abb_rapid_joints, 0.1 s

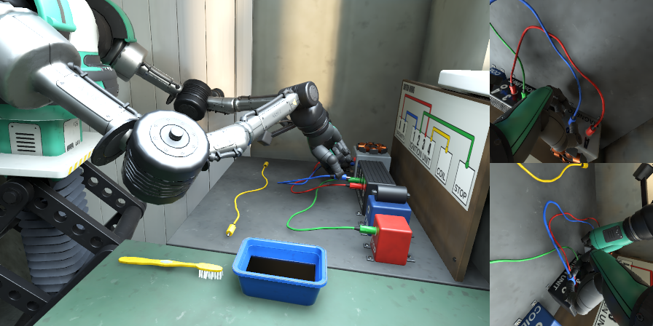R joints 56 19 -55 84 33 -67 -43, 617 -45 69, 54 -39 -74, 25 92 -30, 2, tips 18 34 107, 18 57 108, 7 45 63, -10 43 56, -22 42 51. L joints 56 12 -42 62 28 -66 -107, 700 135 45, 81 34 -48, 19 62 76, 16, tips 17 -25 107, 17 -69 108, 7 -43 74, -10 -40 66, -22 -39 60. Torso joints 274. Base. Camera 327 -690 329, 10 94 -32, 99 -10 1
T_ROB_R: MoveAbsJ [55.7,19.5,-55.0,84.4,32.6,-66.8,-42.7], vmax, fine, tool0;
T_ROB_R: g_MoveTo 2.1;
T_ROB_R: Set_thumb [17.6,34.1,106.5];
T_ROB_R: Set_index [18.4,57.4,107.9];
T_ROB_R: Set_middle [6.6,44.9,62.5];
T_ROB_R: Set_ring [-10.4,43.0,55.6];
T_ROB_R: Set_little [-21.9,41.7,50.7];
T_ROB_L: MoveAbsJ [55.9,12.5,-42.3,61.8,28.4,-66.2,-107.0], vmax, fine, tool0;
T_ROB_L: g_MoveTo 16.1;
T_ROB_L: Set_thumb [17.2,-24.8,106.9];
T_ROB_L: Set_index [17.0,-68.5,108.1];
T_ROB_L: Set_middle [6.5,-43.2,74.3];
T_ROB_L: Set_ring [-10.1,-40.3,65.6];
T_ROB_L: Set_little [-21.5,-39.3,59.5];
Set_torso [273.6];
Set_base [0.0,0.0,0.0];

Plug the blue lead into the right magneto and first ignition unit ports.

T_ROB_R: MoveAbsJ [55.7,19.4,-55.0,84.5,32.6,-66.8,-42.7], vmax, fine, tool0;
T_ROB_R: g_MoveTo 0.5;
T_ROB_R: Set_thumb [18.4,42.2,102.5];
T_ROB_R: Set_index [19.4,50.4,103.9];
T_ROB_R: Set_middle [6.6,44.4,63.1];
T_ROB_R: Set_ring [-9.8,42.7,55.7];
T_ROB_R: Set_little [-21.3,41.3,51.0];
T_ROB_L: MoveAbsJ [53.9,14.1,-42.1,69.9,25.9,-70.7,-100.6], vmax, fine, tool0;
T_ROB_L: g_MoveTo 14.7;
T_ROB_L: Set_thumb [17.0,-26.3,106.1];
T_ROB_L: Set_index [17.0,-68.0,107.8];
T_ROB_L: Set_middle [6.5,-43.2,74.5];
T_ROB_L: Set_ring [-10.1,-40.0,65.5];
T_ROB_L: Set_little [-21.3,-39.3,59.7];
Set_base [-0.1,0.1,0.0];
